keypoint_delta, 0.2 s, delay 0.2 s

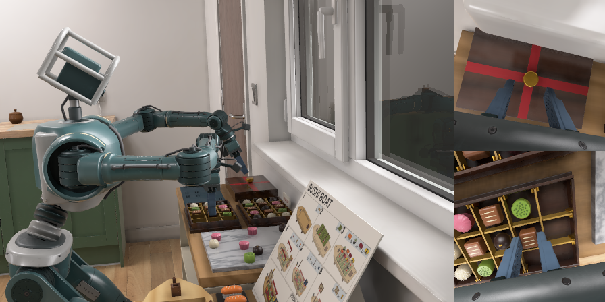R -69 498 1756, 0 100 0, 14 0 -99, 25. L 41 454 2134, 42 91 6, 14 0 -99, 46. Base. Camera 544, -1 18 98, 100 5 0

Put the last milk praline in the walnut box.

R500505500498500515502500486
